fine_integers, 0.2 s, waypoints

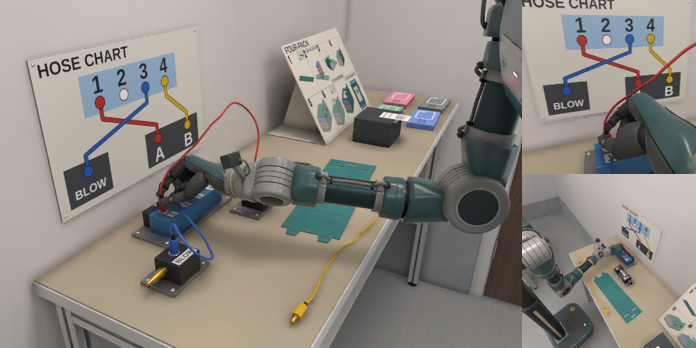R 627 -70 80, 74 33 -58, 63 -64 44, 0, tips 16 37 124, 16 58 125, 6 44 71, -10 40 63, -21 39 57. Base. Camera 232 612 488, 26 -87 -43, -96 -29 0
62734,-6970,7953,24067,12934,13969,0,1598,3653,12412,1586,5759,12527,619,4373,7118,-983,4024,6294,-2086,3910,5667,0,0,0

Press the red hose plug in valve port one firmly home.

62671,-6970,7498,24386,12879,14030,0,1911,6564,11061,2160,2906,11076,617,4369,6885,-986,4029,6055,-1996,3911,5426,5,1,3
